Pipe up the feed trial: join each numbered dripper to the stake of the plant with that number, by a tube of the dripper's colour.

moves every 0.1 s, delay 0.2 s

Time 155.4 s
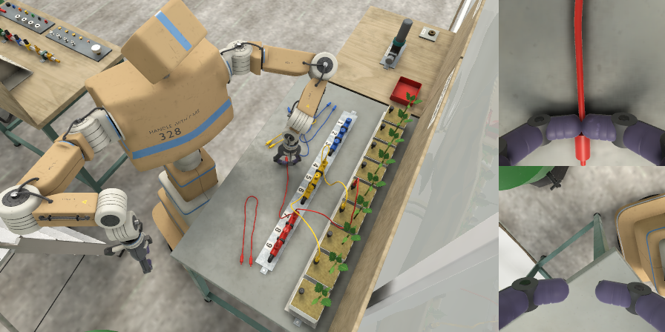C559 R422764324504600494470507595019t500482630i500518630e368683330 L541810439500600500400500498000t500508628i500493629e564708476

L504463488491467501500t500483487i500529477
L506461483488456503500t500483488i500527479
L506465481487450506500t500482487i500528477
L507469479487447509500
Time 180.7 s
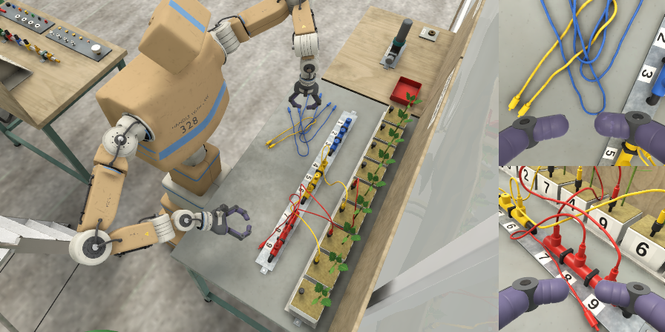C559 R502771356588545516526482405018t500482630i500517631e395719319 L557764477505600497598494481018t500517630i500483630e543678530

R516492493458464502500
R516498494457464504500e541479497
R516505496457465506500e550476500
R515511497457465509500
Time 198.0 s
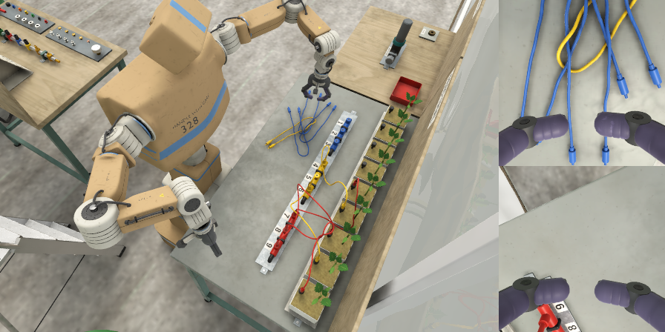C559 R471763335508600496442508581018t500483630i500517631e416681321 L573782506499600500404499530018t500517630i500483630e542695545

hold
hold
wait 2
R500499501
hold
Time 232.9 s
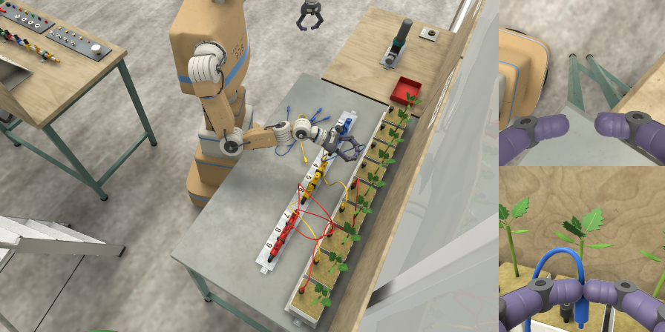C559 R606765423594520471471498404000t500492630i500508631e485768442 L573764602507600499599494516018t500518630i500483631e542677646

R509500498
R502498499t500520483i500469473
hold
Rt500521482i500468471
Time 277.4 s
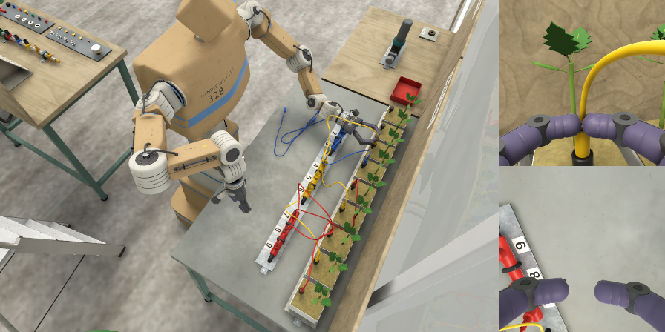C559 R491763369505600496438506578018t500482630i500517630e438683356 L630775447576499435435500424002t500510629i500491630e554752538

L482472539506508506500t500501499i500497500
L480462547508512508500
L478457551511516509500t500499500
L470461550514518510500
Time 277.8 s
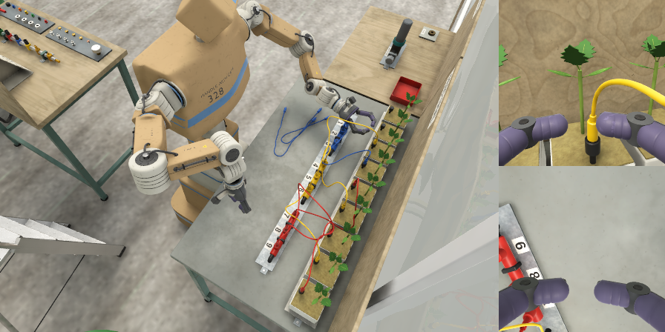C559 R491763369505600496438506578018t500482630i500517630e438683356 L623768458571508430430501429020t500518630i500482630e558746555

L462470549517520510500
L455483548520521508500
L452497547521521506500
L450507544522522504500
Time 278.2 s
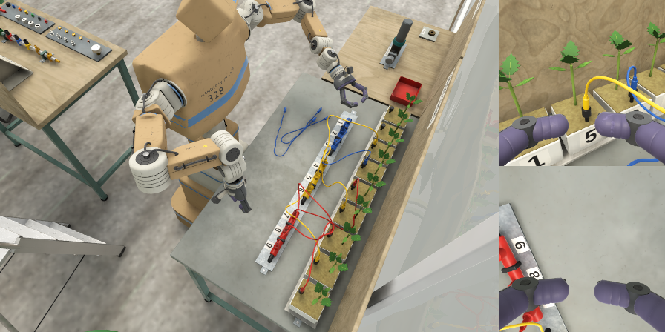C559 R491763370505600496438506578018t500482630i500517630e439683356 L610755478550531419414503448019t500518630i500482630e557723584

L450513543523523502500
L450518541525522500500
L451521539528521499500
L451523537531521498500
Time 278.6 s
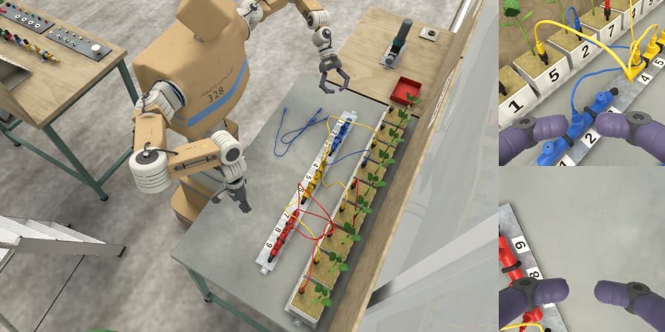C559 R491763370505600496438506578018t500482630i500517630e439683356 L592758493528554420404511474019t500518630i500483630e547709599

L452524536533521497500
L452525536536522497500e525503477
L456524534535521498500e534503466
L464520528531518499500e535500461
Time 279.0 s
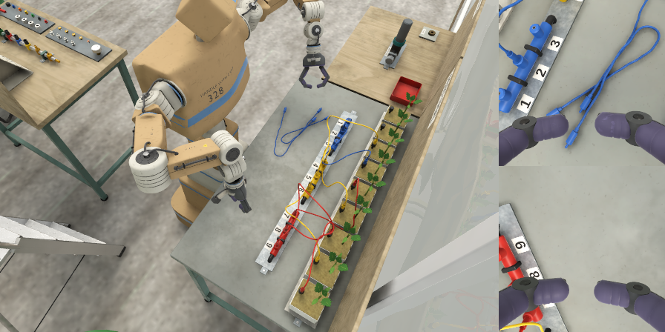C559 R491763370505600496438506578018t500482630i500517630e439683356 L569769510508584447402518513019t500518630i500483630e546706600

Re500501500 L473516521524514500500e531492462
L481511515518510501500e523477469
L490505510511505500500e514473480
Le505483490
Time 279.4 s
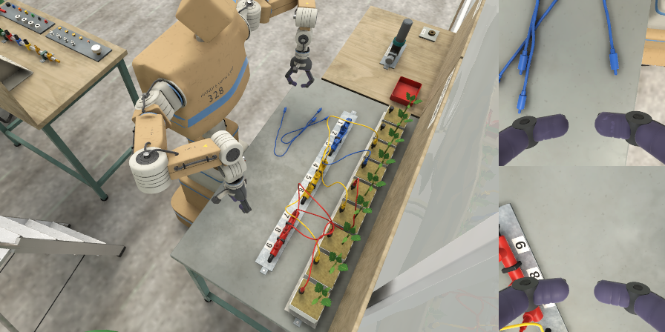C559 R492763370505600496438506578018t500482630i500517630e439683356 L555778521501598481409509541019t500518630i500483630e558706588

hold
hold
L499499500
hold
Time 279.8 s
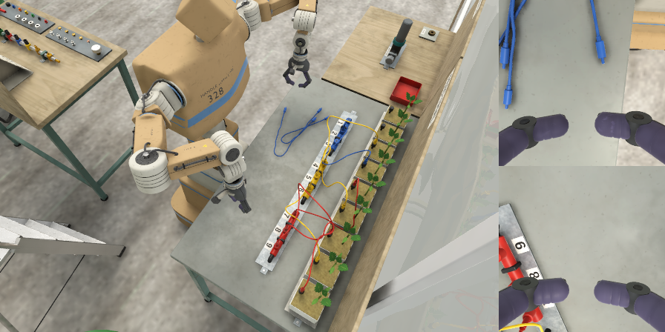C559 R491763370505600496438507578018t500482630i500517630e439683356 L554779523501599487410506543019t500518630i500483630e561699583

B499499499
B496491498
B491479497
L497497499500500500500 B485467496
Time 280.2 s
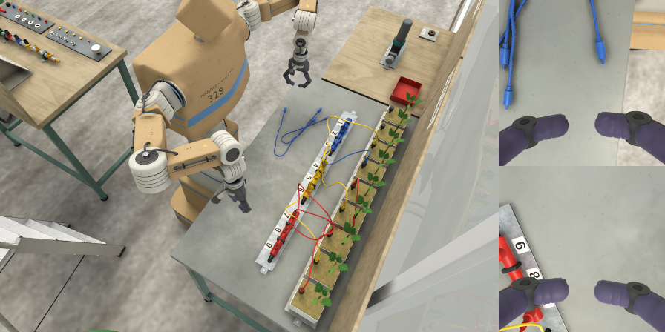C559 R491763370505600496438506578018t500482630i500517630e438683356 L554779523501599487410506543019t500518630i500483630e561699582

B481460494
L497498499 B479457493
B481461494
B485469495
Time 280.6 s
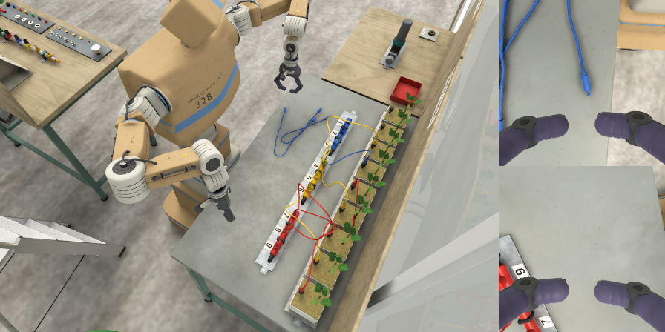C559 R479763362505600496439506579018t500482630i500517630e425683349 L544779515500599487411506544019t500518630i500483630e551698574

B491481497
hold
hold
hold
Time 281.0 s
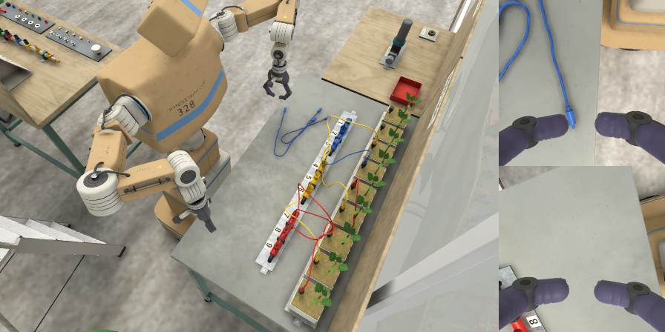C559 R464763353506600496440506580018t500482630i500517630e413683342 L531778505500599487411506546019t500518630i500483630e540699565

hold
hold
hold
hold
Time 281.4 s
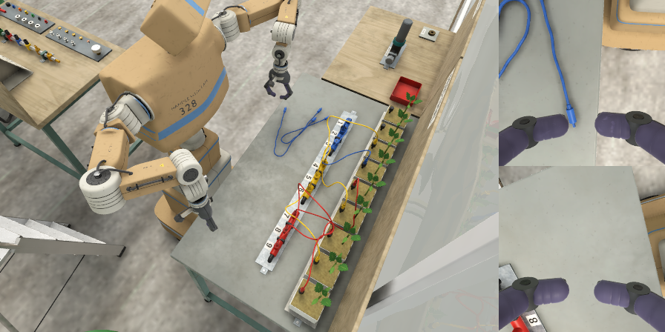C559 R465763354505600496440506580018t500482630i500517630e412683342 L532779506500599487411506546019t500518630i500483630e540699565

hold
hold
hold
L501505501501500500500
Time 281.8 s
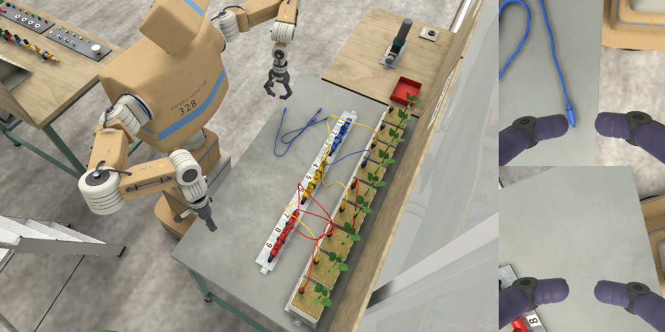C559 R465763354505600496440506580018t500482630i500517630e412683342 L532779506500599487411506546019t500518630i500483630e540699565

L505512502502499500500e503501493
L509523504503498500500e504504490
L513531505504498500500
L514537506505498500500
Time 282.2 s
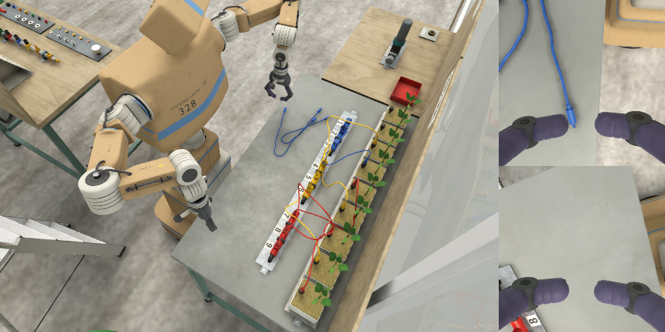C559 R465763354505600496440506580018t500482630i500517630e412683342 L533781506500599489411505545019t500518630i500483630e541699564

L514538506505498499500
L512538506505498499500
L510536505504498499500
L507529504
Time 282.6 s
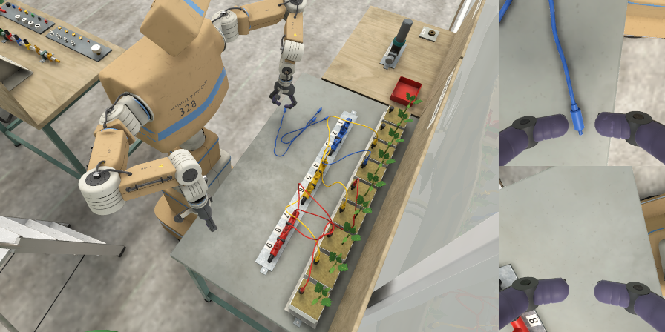C559 R465763354505600496440507580018t500482630i500517630e412683342 L540798509500600496410501543019t500518630i500483630e543705559

L504519502501499499500
L501512501
L500507500
L499503500
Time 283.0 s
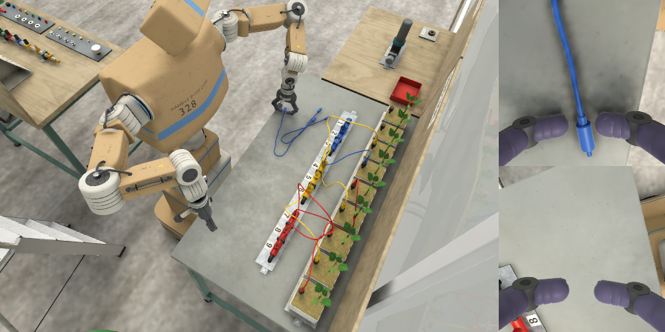C559 R465763354505600496440507580018t500482630i500517630e412683342 L543809510500600500409500541019t500518630i500483630e545711556

hold
Lt500499500i500503500
Lt500496498i500507497
Lt500492496i500513493
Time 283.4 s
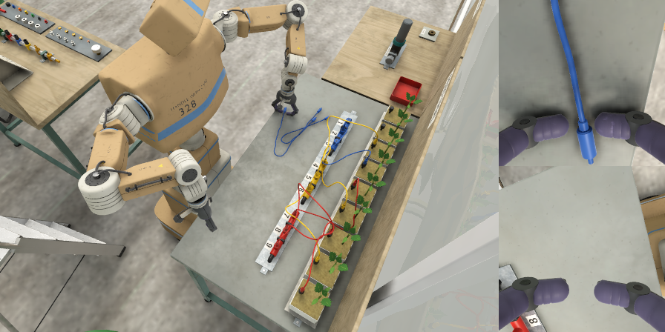C559 R465763354505600496440506580018t500482630i500517630e412683342 L543811510501600500409500541018t500517629i500483630e545712555

L499499502t500484491i500524484
Lt500477484i500530474
L499499502t500478485i500529475
Lt500479485i500531473
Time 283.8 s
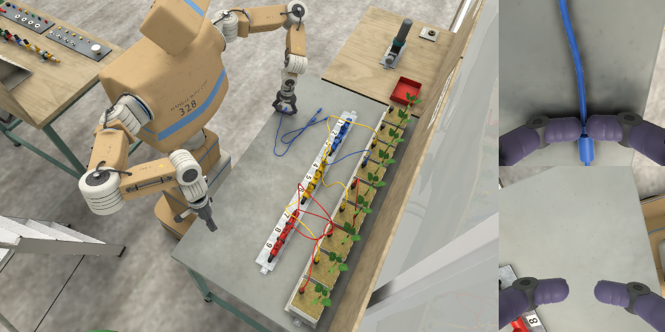C559 R465763354505600496440506580018t500482630i500517630e412683342 L543811510500600500409500541001t500510626i500492626e545712555

Lt500479484i500532471
Lt500478483i500533470
Lt500477482i500534468
hold
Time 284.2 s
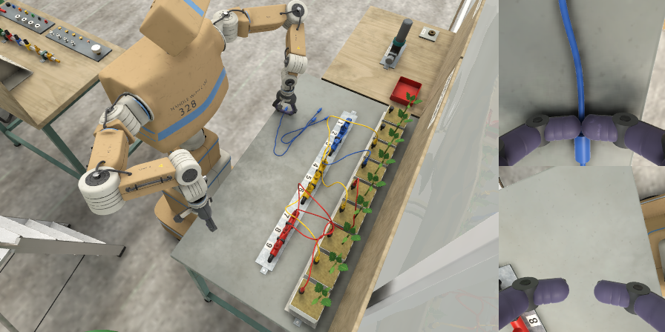C559 R465763354505600496440506580018t500482630i500517630e412683342 L543811511501600500409500541000t500508627i500492628e545712556

hold
Lt500477480i500535466
hold
hold
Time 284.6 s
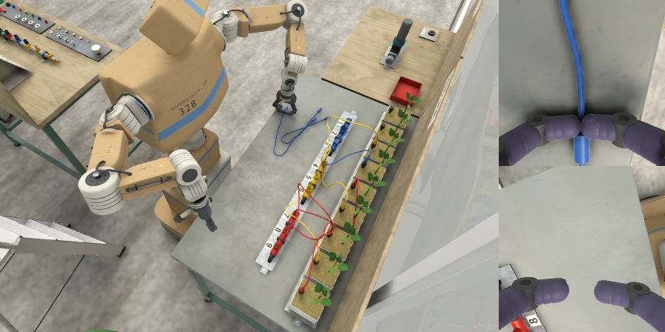C559 R465763354505600496440506580018t500482630i500517630e412683342 L543811511501600500409501541000t500507628i500491629e545712556

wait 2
L499498501
L499496500
L500490500
L501481498498499500500
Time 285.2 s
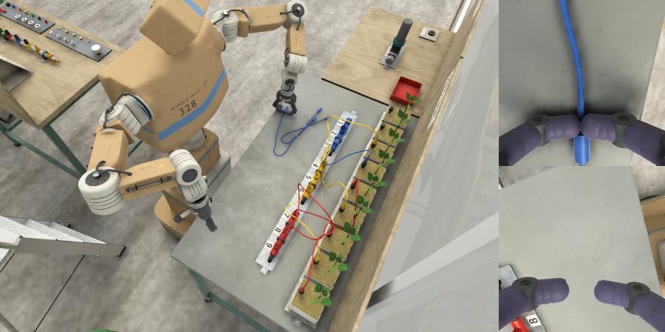C559 R465763354505600496440506580018t500482630i500517630e412683342 L543811511501600500409500541000t500507628i500492629e545712556

L506467494492494498500t500476479i500536465
L512456489486489495500
L520453482478484494500
L526454475471479493500t500475478i500536463
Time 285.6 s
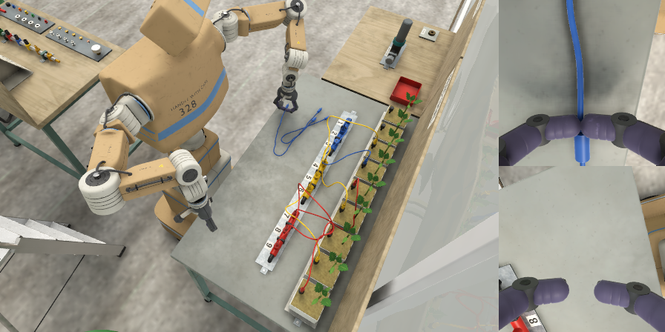C559 R465763354505600496440506580018t500482630i500517630e412683342 L544803509502600495407503538000t500507628i500492629e543709560

L531460471466476494500
L532466469464476495500
L536471466462475495500
L538477464462474495500
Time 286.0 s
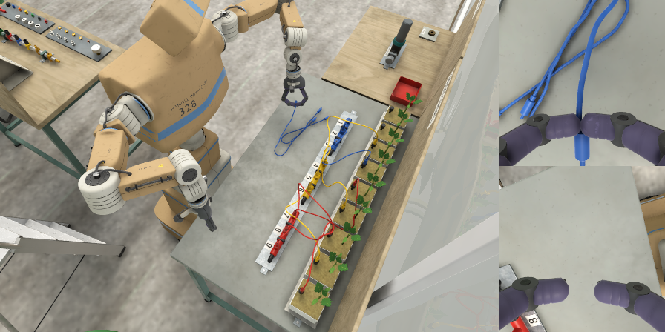C559 R465763354505600496440506580018t500482630i500517630e412683342 L554786499516591462402520507000t500507629i500492630e532706576

L540485462463474493500
L540492461465474491500
L541502460466475489500t500474476i500537461
L542510460467475488500
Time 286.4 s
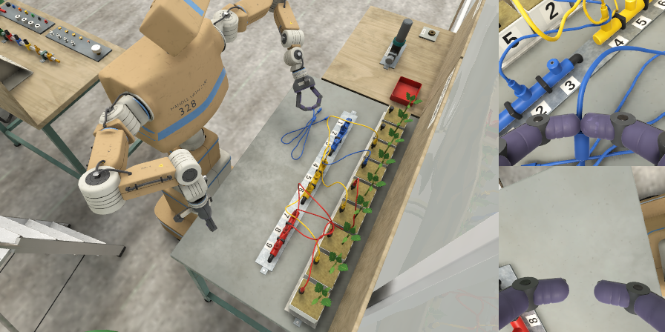C559 R465763354505600496440506580018t500482630i500517630e412683342 L571776483541561432409519462000t500507629i500492630e528709581

L539517463470480488500
L533519466474486488500
L523516474481492490500
L513511483489496493500
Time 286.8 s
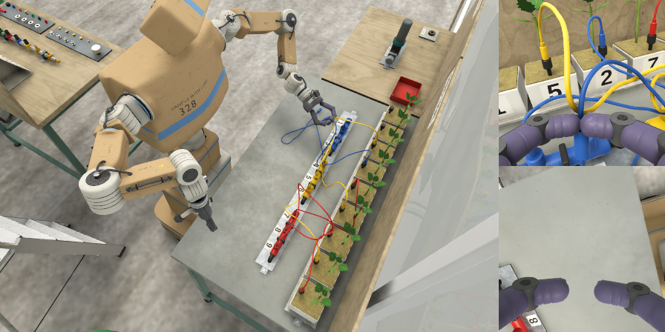C559 R465763354505600496440507580018t500482630i500517630e412683342 L589778467569522431429506430000t500507630i500491631e538729561

L505506492495498496500e497515477
Le499505488
hold
hold
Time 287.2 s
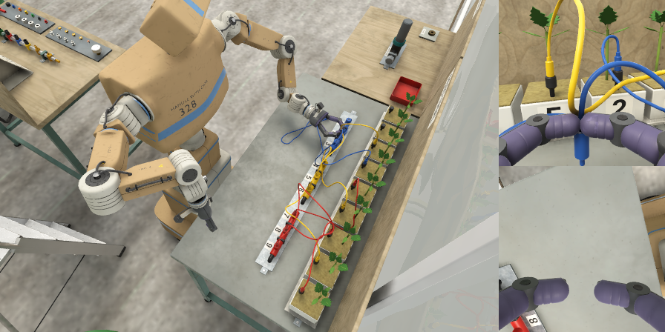C559 R465763354505600496440507580018t500482630i500517630e412683342 L597782460575502434434500425000t500507630i500491631e537744546

L499499500
hold
hold
L500498499
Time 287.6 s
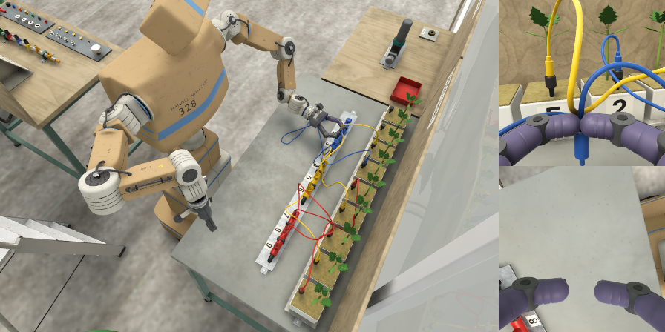C559 R465763354505600496440506580018t500482630i500517630e412683342 L597782460575502434434500425000t500507630i500491631e537744545

hold
hold
L499499501
hold
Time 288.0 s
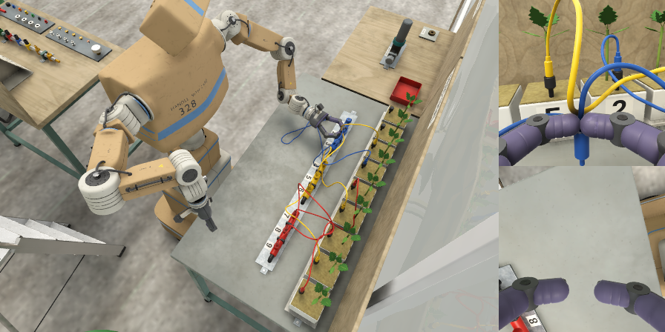C559 R465763354505600496440506580018t500482630i500517630e412683342 L597782459575502434434500425000t500507630i500491631e537744544

hold
L498502501
L497507502
L497510502
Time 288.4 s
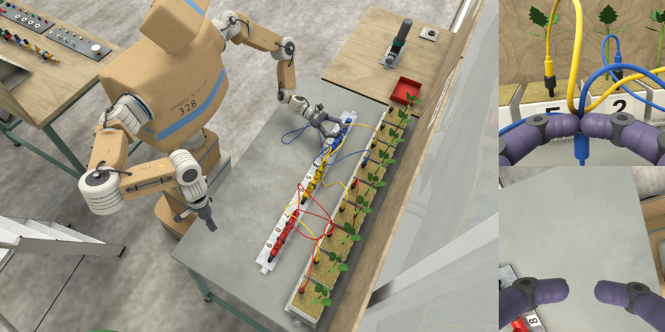C559 R465763354505600496440506580018t500482630i500517630e412683342 L597783459575502434434500425000t500507630i500491631e537744544

L498510501
L499508500
L500505499
L500503499
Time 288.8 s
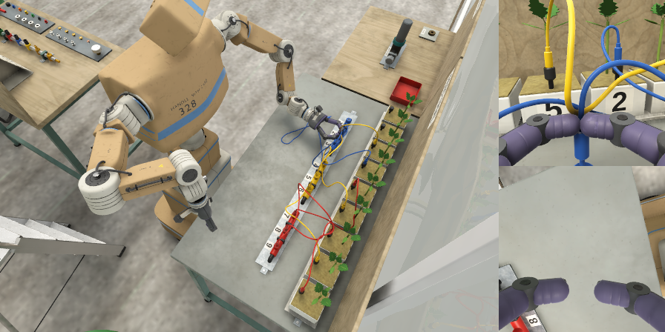C559 R465763354505600496440506580018t500482630i500517630e412683342 L596786460575502434434500425000t500507630i500491631e535747543

L500502499
L500503500
L498504502e496506500
L496506503e495507501
